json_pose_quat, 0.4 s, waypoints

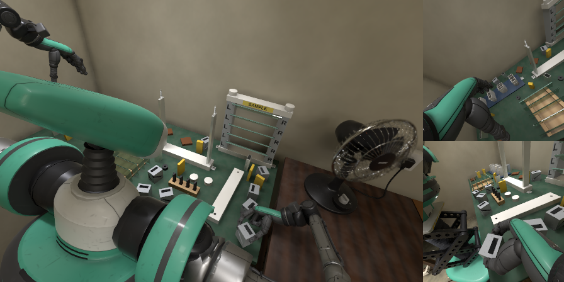R 308 -333 64, -67 38 -63, 57 81 -12, 44, tips 15 16 124, 24 74 125, 6 78 125, -10 43 56, -22 42 51. L 378 417 412, 0 0 -100, -100 0 0, 96, tips 15 12 123, 21 -106 124, 4 -106 125, -13 -107 122, -28 -104 102. Base. Camera -83 -297 721, 75 25 -62, 39 -92 10
{"right": {"position": [0.308, -0.333, 0.064], "rotation": [0.420, -0.298, -0.853, -0.079], "gripper": 0.044, "thumb": [0.015, 0.016, 0.124], "index": [0.024, 0.074, 0.125], "middle": [0.006, 0.078, 0.125], "ring": [-0.010, 0.043, 0.056], "little": [-0.022, 0.042, 0.051]}, "left": {"position": [0.378, 0.417, 0.412], "rotation": [0.000, -0.707, 0.707, 0.000], "gripper": 0.096, "thumb": [0.015, 0.012, 0.123], "index": [0.021, -0.106, 0.124], "middle": [0.004, -0.106, 0.125], "ring": [-0.013, -0.107, 0.122], "little": [-0.028, -0.104, 0.102]}, "base": [0.000, 0.000, 0.000]}

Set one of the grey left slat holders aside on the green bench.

{"right": {"position": [0.307, -0.334, 0.029], "rotation": [0.423, -0.300, -0.852, -0.073], "gripper": 0.030, "thumb": [0.017, 0.056, 0.112], "index": [0.022, 0.055, 0.120], "middle": [0.006, 0.055, 0.118], "ring": [-0.011, 0.042, 0.056]}}
